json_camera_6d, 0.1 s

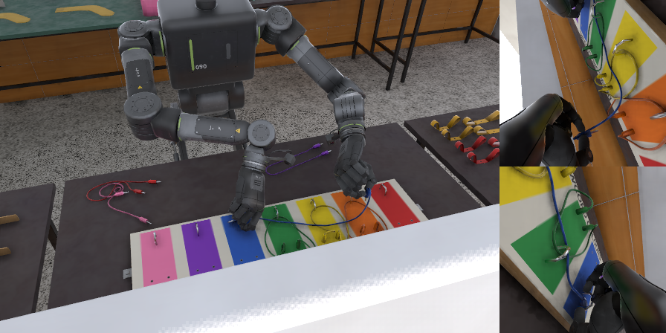R -31 137 957, -52 74 44, 26 62 -74, 13, tips 17 26 107, 18 66 107, 7 43 72, -10 41 62, -22 40 56. L 274 66 889, 56 80 -19, 76 -42 49, 1, tips 18 -34 106, 19 -55 108, 6 -45 63, -10 -43 56, -22 -42 51. Base. Camera 748, -1 -76 -65
{"right": {"position": [-0.031, 0.137, 0.957], "rotation": [0.815, 0.264, 0.515, 0.264, 0.622, -0.737], "gripper": 0.013, "thumb": [0.017, 0.026, 0.107], "index": [0.018, 0.066, 0.107], "middle": [0.007, 0.043, 0.072], "ring": [-0.010, 0.041, 0.062], "little": [-0.022, 0.040, 0.056]}, "left": {"position": [0.274, 0.066, 0.889], "rotation": [-0.312, 0.416, 0.854, 0.764, -0.425, 0.485], "gripper": 0.001, "thumb": [0.018, -0.034, 0.106], "index": [0.019, -0.055, 0.108], "middle": [0.006, -0.045, 0.063], "ring": [-0.010, -0.043, 0.056], "little": [-0.022, -0.042, 0.051]}, "base": [0.000, 0.000, 0.000]}

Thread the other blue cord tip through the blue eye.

{"right": {"position": [-0.031, 0.120, 0.942], "rotation": [0.824, 0.252, 0.507, 0.263, 0.622, -0.737], "gripper": 0.012, "thumb": [0.017, 0.028, 0.106], "index": [0.017, 0.068, 0.107], "middle": [0.007, 0.043, 0.074], "ring": [-0.010, 0.041, 0.064], "little": [-0.021, 0.039, 0.059]}, "left": {"position": [0.272, 0.066, 0.889], "rotation": [-0.311, 0.416, 0.854, 0.764, -0.424, 0.485], "gripper": 0.001, "thumb": [0.018, -0.041, 0.103], "index": [0.019, -0.049, 0.104], "middle": [0.006, -0.045, 0.063], "ring": [-0.010, -0.043, 0.056], "little": [-0.021, -0.042, 0.051]}, "base": [0.000, 0.000, 0.000]}
